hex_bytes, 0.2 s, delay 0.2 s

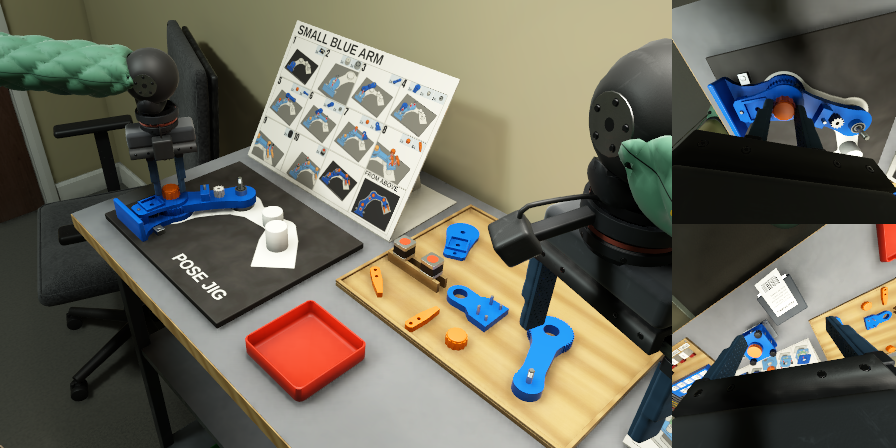R 195 363 326, 0 100 0, -42 0 91, 110. L -295 593 949, 0 100 0, 96 0 29, 31. Base. Camera 663, 0 58 81, 100 -1 0

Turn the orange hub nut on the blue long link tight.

8008008008008008000008008018008117F7D51FFF800800800
